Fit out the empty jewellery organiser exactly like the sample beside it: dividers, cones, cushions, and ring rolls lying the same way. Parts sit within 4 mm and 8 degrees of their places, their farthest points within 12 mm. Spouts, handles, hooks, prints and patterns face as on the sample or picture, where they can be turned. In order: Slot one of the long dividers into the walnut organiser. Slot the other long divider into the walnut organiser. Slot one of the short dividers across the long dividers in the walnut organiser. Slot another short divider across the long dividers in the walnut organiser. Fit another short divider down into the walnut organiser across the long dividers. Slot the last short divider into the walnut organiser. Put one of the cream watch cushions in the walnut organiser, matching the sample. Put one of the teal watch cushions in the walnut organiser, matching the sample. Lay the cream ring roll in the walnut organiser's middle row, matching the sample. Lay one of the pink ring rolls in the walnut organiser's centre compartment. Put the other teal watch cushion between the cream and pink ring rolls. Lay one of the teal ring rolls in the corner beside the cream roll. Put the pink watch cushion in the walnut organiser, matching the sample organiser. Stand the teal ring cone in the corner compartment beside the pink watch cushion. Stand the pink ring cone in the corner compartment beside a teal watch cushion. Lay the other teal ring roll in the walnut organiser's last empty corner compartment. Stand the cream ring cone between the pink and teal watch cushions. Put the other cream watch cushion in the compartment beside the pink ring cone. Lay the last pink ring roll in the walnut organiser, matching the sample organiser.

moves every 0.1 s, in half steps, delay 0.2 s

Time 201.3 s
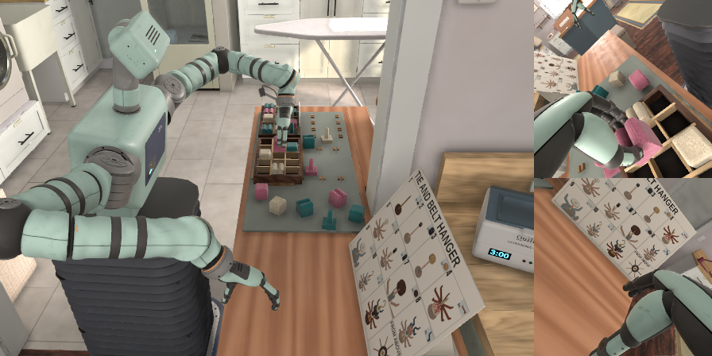C535 R485675395500600500600500492080t513490603i518589604m503590605e393609378 L504681568491599509498490600030t513482604i518440605m504439605e453634631

L499522504
L498508501
hold
hold
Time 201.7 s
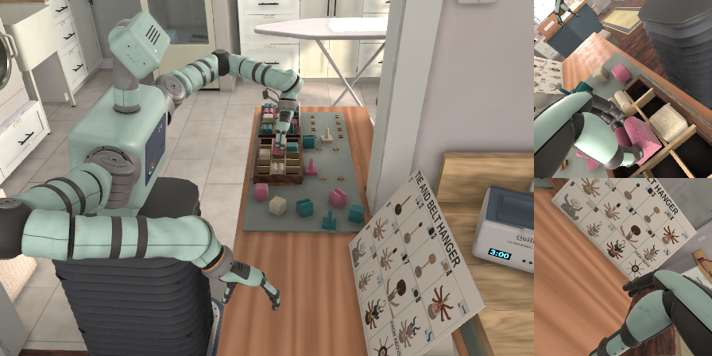C535 R485675395500600500600500492080t513490603i518589604m503590605e393609378 L504688573489599513506488599030t513482604i518440605m504439605e453637631

L497498499
hold
L501502497
L502508495
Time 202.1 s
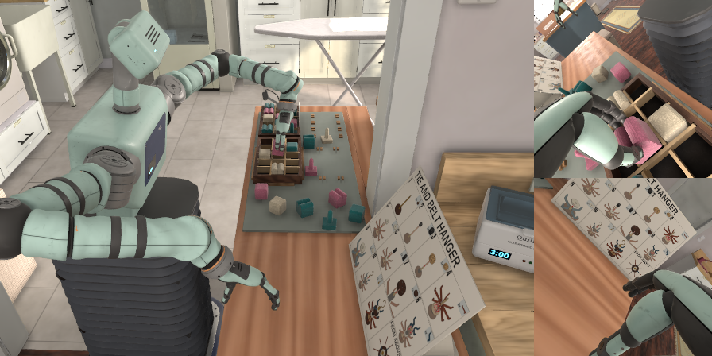C535 R485675395500600500600500492080t513490603i518589604m503590605e393609378 L504689573489598513506488599030t513482604i518440605m504439605e453637631

L501510496
L501510496499500498500
L497512499496500495500
L495514504491500493500
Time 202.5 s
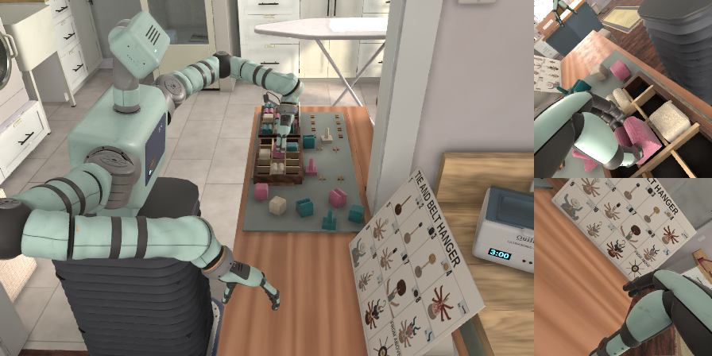C535 R485675395500600500600500492080t513490603i518589604m503590605e393609378 L505691572489599513506488599030t513482604i518440605m504439605e454639631

L492516507488500489500
L492518507487500488500
L494514506488500489500
L494508506490500491500
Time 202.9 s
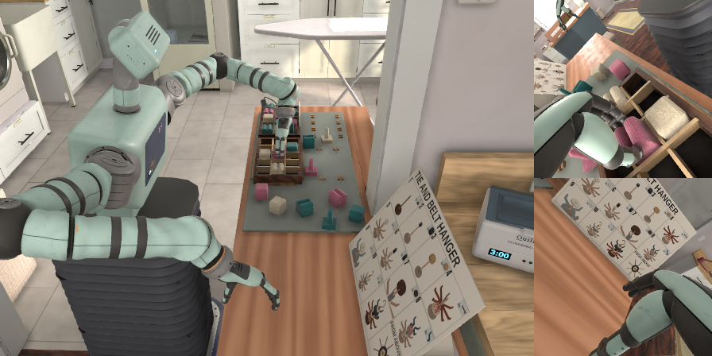C535 R485675395500600500600500492080t513490603i518589604m503590605e393609378 L504695573494600507505493600030t513482604i518441605m504439605e451640632

L495504504t500499500i499500500m500499500
L498502501t500504500i500494500m500495500
Lt500508500i500491500m500493500
Lt500508500i500491500m500493500
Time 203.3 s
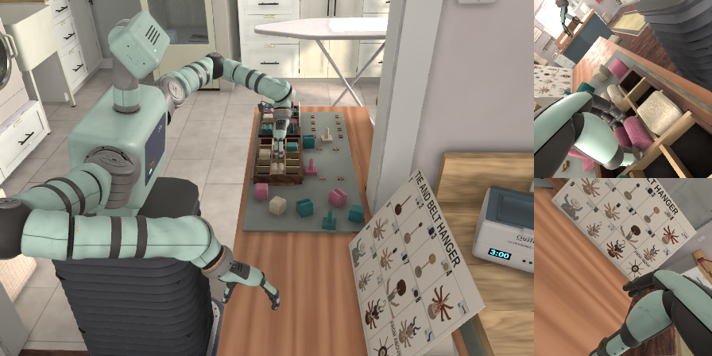C535 R485675395500600500600500492080t513490603i518589604m503590605e393609378 L504697574500600500505500600030t513482604i518440605m504438605e447641634

Lt500507500
Lt500503500
hold
Li500501500
